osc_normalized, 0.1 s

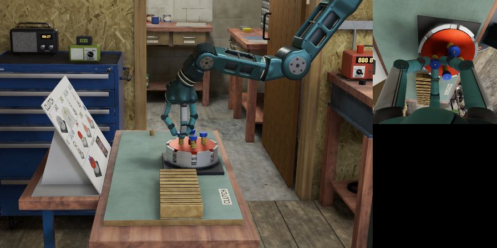R 592 81 122, -1 1 -100, -95 32 1, 20, tips 0 -20 152, 16 9 152, -14 8 153. Base. Camera 556 1655 597, 1 -96 -27, -100 -2 2

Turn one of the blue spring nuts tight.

[0.000, 0.000, 0.000, -0.004, 0.001, -0.321, 0.98, 0.000, 0.038, -0.024, -0.041, -0.024, -0.041, 0.041, -0.024, -0.041, 0.000, 0.000, 0.000]
